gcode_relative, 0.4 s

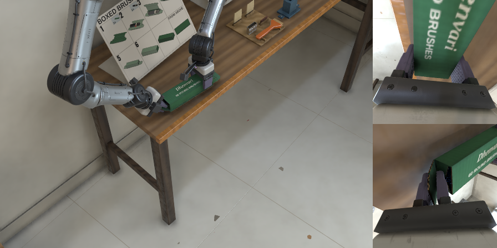R 62 -118 41, -3 62 -78, -4 78 62, 10. L 51 82 47, 0 0 -100, -100 -6 0, 62. Base. Camera 1086 -693 1378, -52 35 -78, 59 81 -3

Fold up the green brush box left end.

T1 G91 G1 X-0.1 Y1.0 Z1.5
T2 G91 G1 X0.0 Y0.0 Z0.0 A0.0 B0.0 C0.0 S52.2
